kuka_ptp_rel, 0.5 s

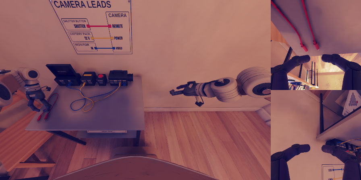R joints 66 62 -65 129 -56 -31 19, 450 -231 155, 61 35 -71, -50 86 0, 24, tips 0 -21 130, 0 20 131. L joints 70 36 3 5 -44 -103 93, 357 573 51, -49 4 -87, -8 -100 0, 24, tips 0 21 130, 0 -20 131. Torso joints 429. Base. Head 0 50. Camera 105 1 564, 64 0 -77, 0 -100 0

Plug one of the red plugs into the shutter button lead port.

R: GRIP(24.7)
L: PTP_REL {A1 0.03, A2 0.19, A3 0.67, A4 -0.34, A5 -1.23, A6 -0.45, A7 1.31}
L: GRIP(24.7)
